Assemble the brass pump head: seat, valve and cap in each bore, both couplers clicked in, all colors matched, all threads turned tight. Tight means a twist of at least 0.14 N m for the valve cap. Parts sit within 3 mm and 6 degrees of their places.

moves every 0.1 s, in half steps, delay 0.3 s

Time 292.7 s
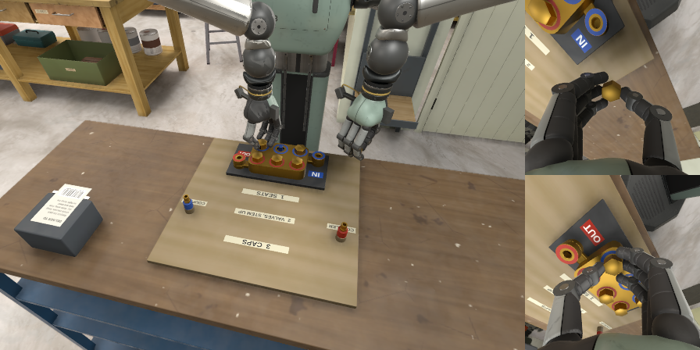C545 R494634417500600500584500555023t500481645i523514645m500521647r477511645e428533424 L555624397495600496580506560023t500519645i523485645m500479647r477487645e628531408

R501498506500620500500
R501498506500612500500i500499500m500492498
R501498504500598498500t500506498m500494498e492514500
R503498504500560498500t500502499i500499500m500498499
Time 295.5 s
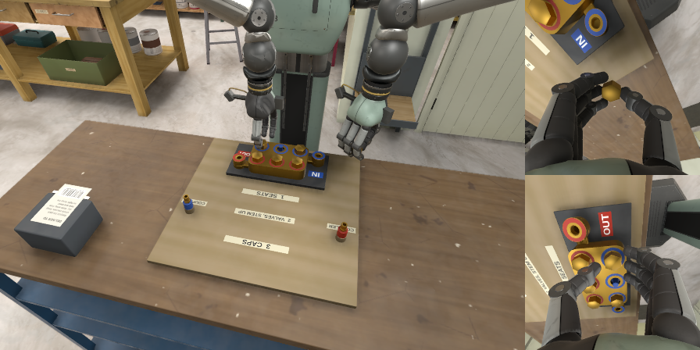C545 R495631417500600500503500600034t500473645i523524647m500525647r477524646e431523426 L555624398495600496580506560023t500519645i523485645m500479647r477487645e628531408

R498500502500388500500e507482505
R498500502500388498500
R498498502500388498500
R498498502500390500500e513480506
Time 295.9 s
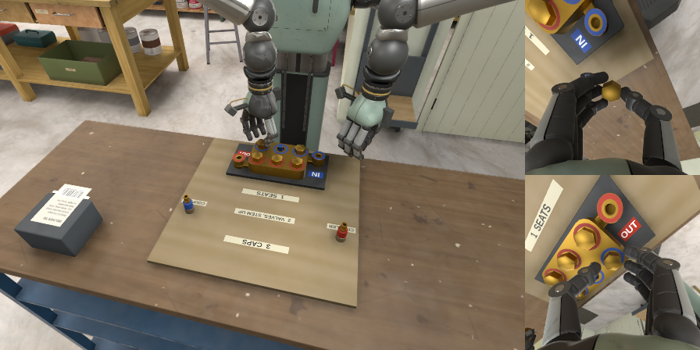C545 R495631417500600500427500569034t500473645i523524647m500525647r477524646e434518427 L555624398495600496580506560023t500519645i523485645m500479647r477487645e628531408

R498498502500388500500
R498498502500386500500
R498498502500388498500e511482506
R498500502500390498500
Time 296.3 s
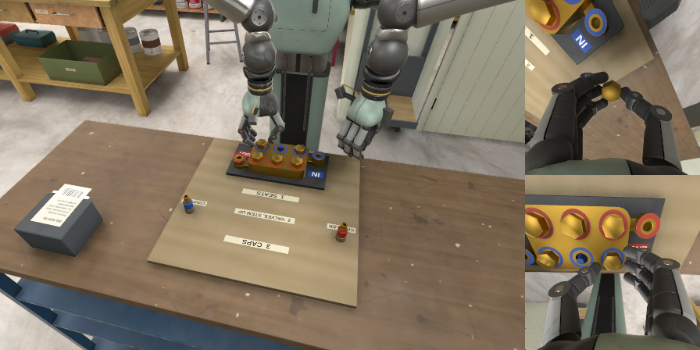C545 R495631417500600500400500492034t500473645i523524647m500525647r477524646e437514428 L555624398495600496580506560023t500519645i523485645m500479647r477487645e628531408

R498502502500390498500
R498512502500402500500
R498520502498420500500t500502500i500498500m500497500r500499500e519500494
R498514502500452498500t500506500i500495500m500494500r500495500e512500498
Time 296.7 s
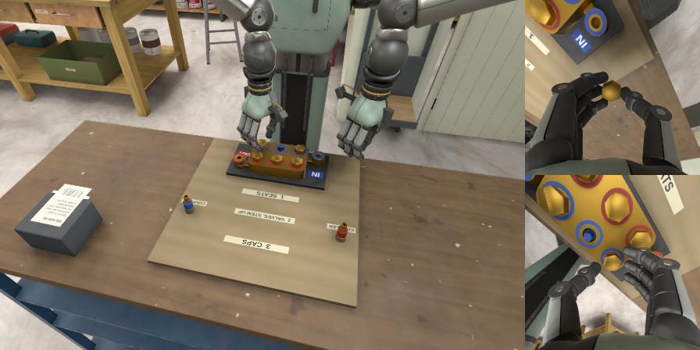C545 R495631417500600500440500420034t500473645i523524647m500525647r477524646e439510429 L555624398495600496580506560023t500519645i523485645m500479647r477487645e628531408

R499504504e504500499
R498500502500498500500t500506500i500495500m500494500r500495500e500502498
Rt500502500i500499500m500499500r500499500
Rt500503499i500499500m500497499
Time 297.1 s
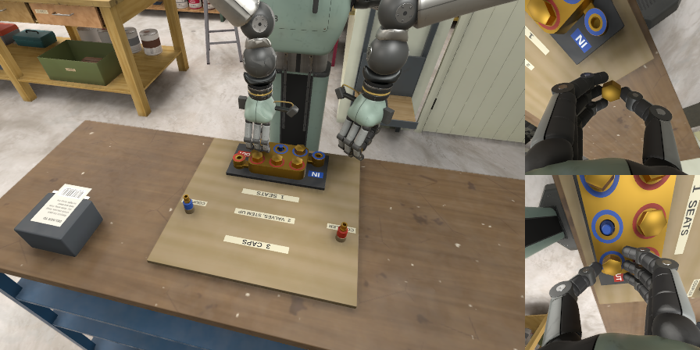C545 R495634417500600500475500403026t500477645i523521647m500521647r477521646e442510429 L555624397495600496580506560023t500519645i523485645m500479647r477487645e628531408

Rt500507497i500498499m500496498r500499499
Rt500509497i500497499m500494498r500497499
Rm500495498
Ri500497499m500493498r500497499
Rt500508497
Rr500499500
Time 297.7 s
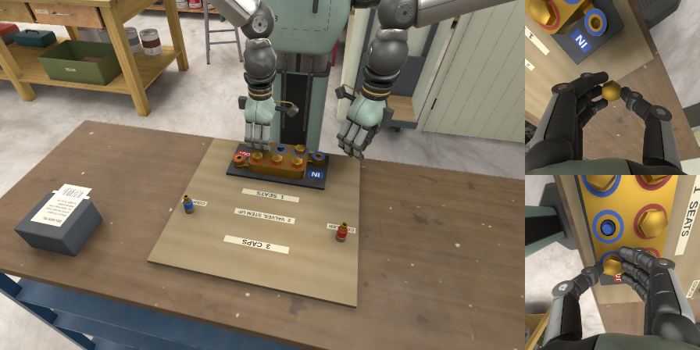C545 R495634417500600500474500403023t500479645i523517646m500520647r477518646e442510429 L555624398495600496580506560023t500519645i523485645m500479647r477487645e628531408

hold
R498498502498504500500t500510497i500499500m500492498r500499500
R498498502500526500500t500512495i500498499m500491497r500497499
R498498502500554500500i500497499
R498498502500584500500t500512495m500489497
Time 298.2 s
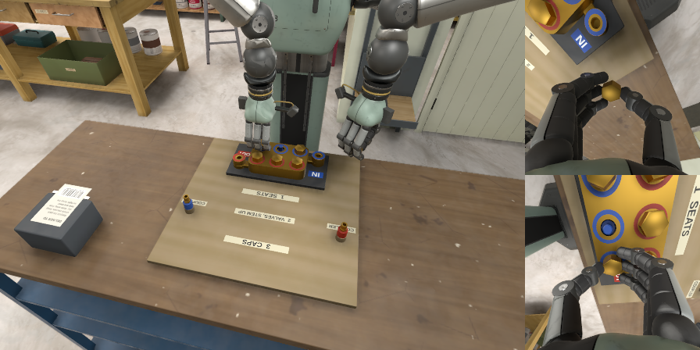C545 R495634417500600500473500404023t500480645i523515645m500520647r477516645e442510429 L555624398495600496580506560023t500519645i523485645m500479647r477487645e628531408

R500498502500604500500t500512496
R500498500500614500500r500499500e487518494
R498496500500616500500
R498498500500618500500
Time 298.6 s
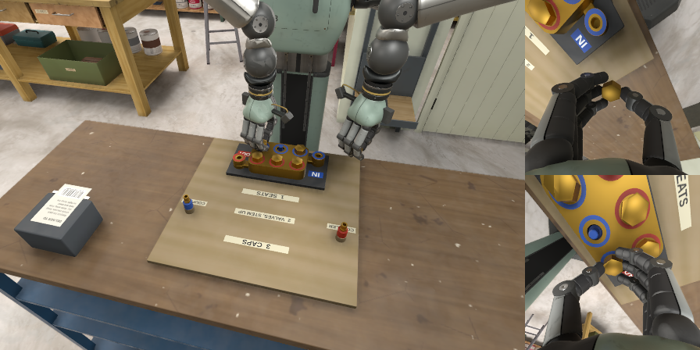C545 R495634417500600500425500434022t500481644i523512644m500521647r477513644e439514427 L555624398495600496580506560023t500519645i523485645m500479647r477487645e628531408

R498498500500618500500e487520494
R498498500500616500500
R498498500500616500500
R498498500500616500500i500499500m500487496r500499500e487520496
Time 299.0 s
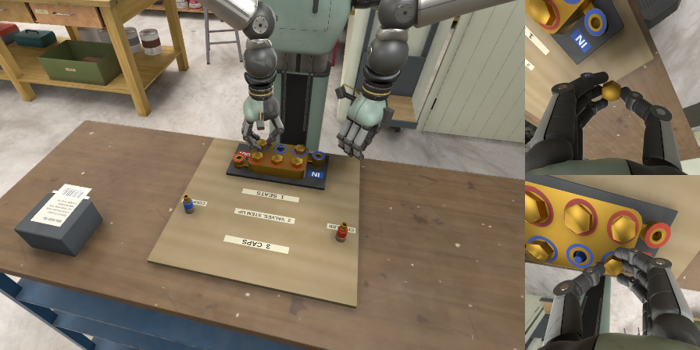C545 R495634417500600500401500515022t500481644i523512644m500521647r477513644e436518426 L555624398495600496580506560023t500519645i523485645m500479647r477487645e628531408

R498498502500618500500
R496496503500618500500
R496498503500616500500e489516498
R498498502500616500500
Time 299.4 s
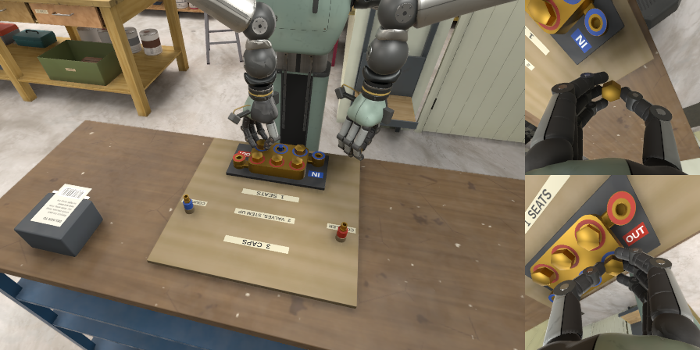C545 R495634417500600500449500586022t500482644i523512644m500521647r477512644e433522425 L555624398495600496580506560023t500519645i523485645m500479647r477487645e628531408

R498496502500616500500
R496496503500616500500
R496498503500616500500e491516498
R498498502500616500500
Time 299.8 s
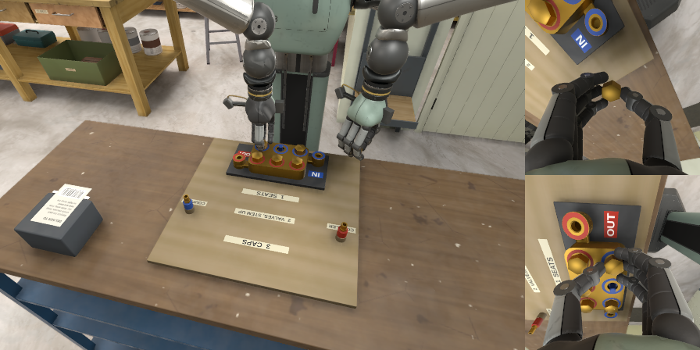C545 R494634417500600500532500595022t500482644i523511644m500521647r477512644e431527425 L555624398495600496580506560023t500519645i523485645m500479647r477487645e628531408

R498496502500616500500i500499500m500485495
R499496504500616500500
R499496504500614500500e494516499
R499496504500600500500
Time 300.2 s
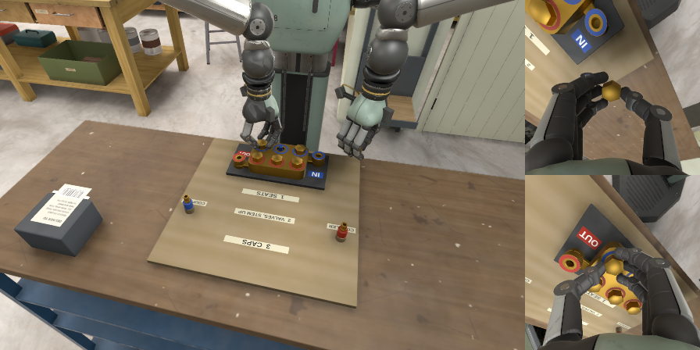C545 R494634417500600500593500536022t500482644i523511644m500522647r477512644e428531424 L555624398495600496580506560023t500519645i523485645m500479647r477487645e628530408

R501496504500584502500
R500498502500566502500e506494499
R500498502500554500500e509476502
R500496502500548500500
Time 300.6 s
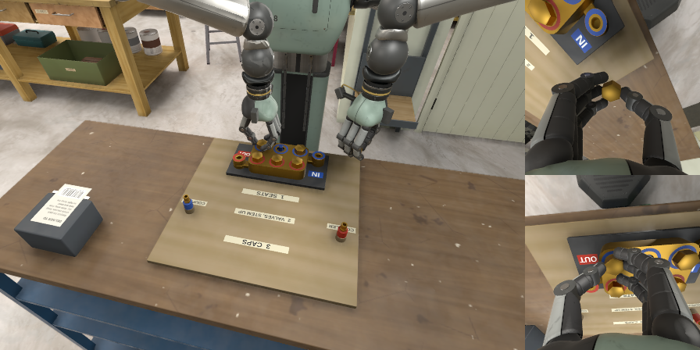C545 R494634417500600500593500463022t500482644i523511644m500522647r477512644e427534424 L555624398495600496580506560023t500519645i523485645m500479647r477487645e628531408

R500496502500546500500
R500498502500546500500e498502500
R498498502500544500500
R498496502500534500500
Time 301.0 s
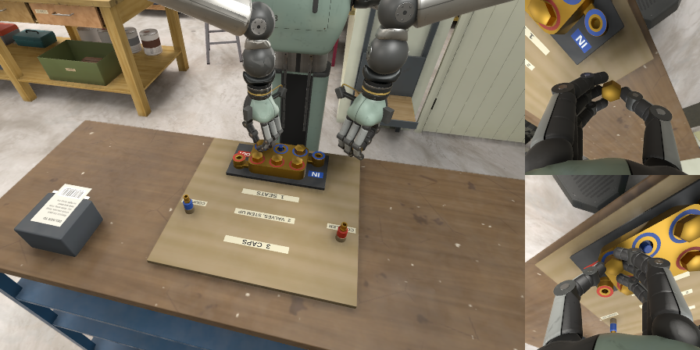C545 R494634418500600500573500431022t500482645i523511644m500522647r477512644e428532424 L555624398495600496580506560023t500519645i523485645m500479647r477487645e628531408

R500498502500522500500
R498498502498516500500
R498498502500496500500
hold
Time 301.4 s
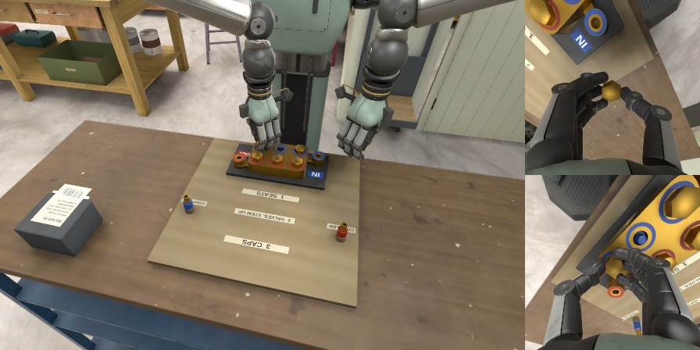C545 R494634418500600500553500416023t500481645i523511644m500522647r477512644e428533424 L555624398495600496580506560023t500519645i523485645m500479647r477487645e628531408

hold
hold
hold
R500498500t500508498m500489497
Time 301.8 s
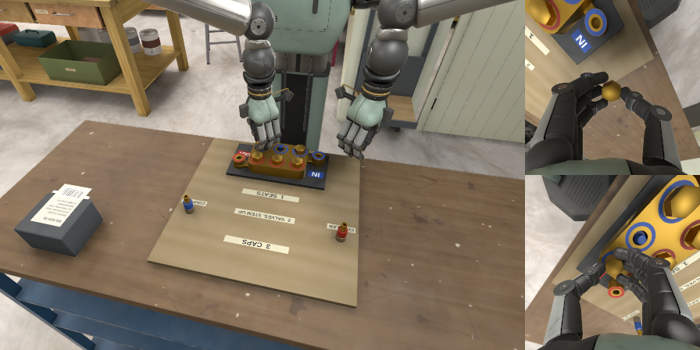C545 R494634418500600501555501417025t500480645i523511644m500522648r477512644e428533424 L555624398495600496580506560023t500519645i523485645m500479647r477487645e628531408

Rt500502499m500497499
Rt500499500m500501500
Ri500501500r500501500
Ri500502500m500501500r500502500
Rt500500499m500501500
Rt500497499i500504500m500504499r500504500
R500496502t500499499i500502500m500501500r500502500 L497496505
R498480500t500498500i500502500m500502500r500502500 L480492510
R491462496500494500500m500499500 L457488519
R471456475498472498500t500500501i500503501r500503501 L428488530
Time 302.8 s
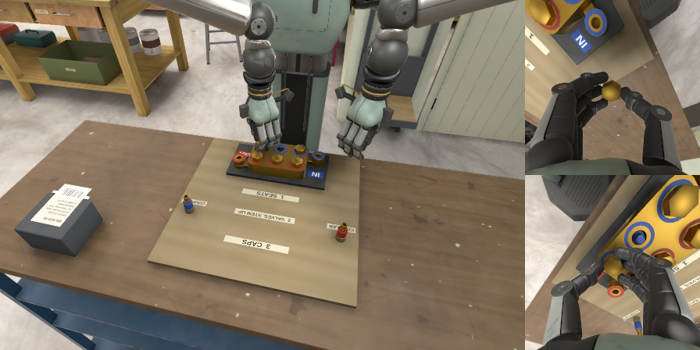C545 R494634417500600501555500416031t500477644i523514644m500525647r477515644e428533424 L555624398495600496580506560023t500519645i523485645m500479647r477487645e628531408

R450462453497450496500i500506501m500498499r500504501 L408490538
R438474441497440496500i500506502m500498500r500505502e455476533 L398494542e390476456
R437482437497438496500i500505502m500498500 L394498543e383480462
R439486436497436496500i500503501m500498500r500503501 L396502543e380490468
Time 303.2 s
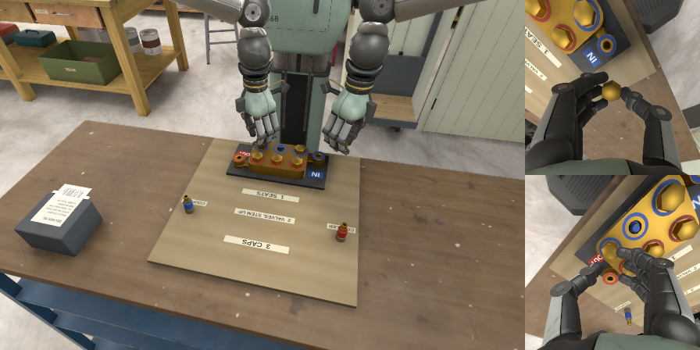C545 R489626411501600500570499429030t500477645i523516645m500525647r477517645e422528429 L542622403495600496580506560023t500519645i523485645m500479647r477487645e613527400

R439492438497434496500t500499500 L402506541e384498478
R439494438497434496500 L412514539e393506484
R442498440497436496500i500501500 L427522532500500502500e412516488
R441500436497436496500 L457530519e446520492
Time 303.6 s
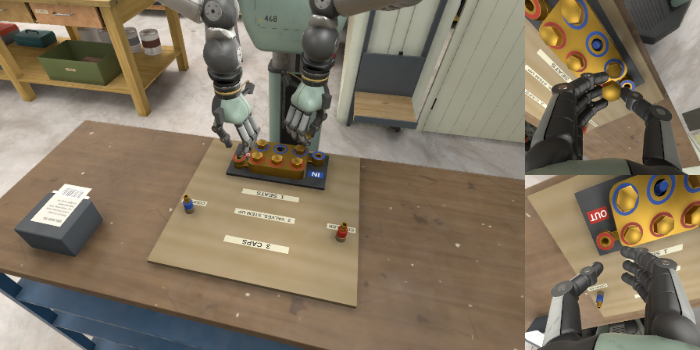C545 R475623397505600499595495469028t500477645i523521646m500523647r477521646e414524435 L519623412496600496580506560023t500519645i523485645m500479647r477487645e587524393

R441502436499436496500 L487532507e480526492
R443504436499434496500 L502520502e497518494
R445508439500436498500
R451514446500444498500
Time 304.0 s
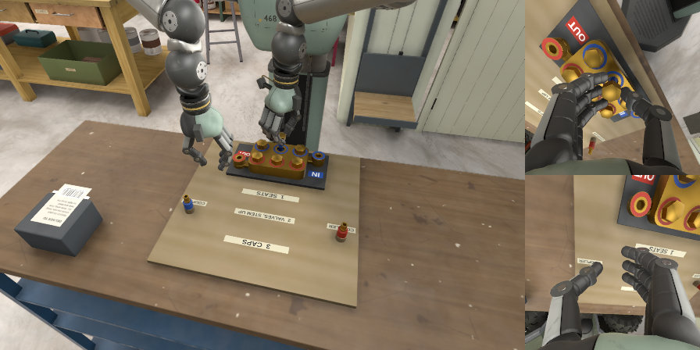C545 R462623383508600502598492517029t500476645i523522646m500522647r477521646e413524436 L508630416496600496580506560023t500519645i523485645m500479647r477487645e573528391

R459518455500452498500e525526473
R472524473500468500500e516530479
R488526488500484500500
R497516496
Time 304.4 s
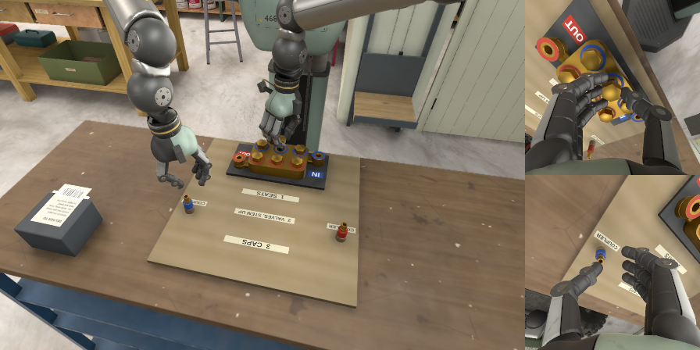C545 R451626371509599506582489556029t500476645i523522646m500522647r477521646e418526432 L509630416495600496580506560023t500519645i523485645m500479647r477487645e573528391

hold
hold
hold
hold
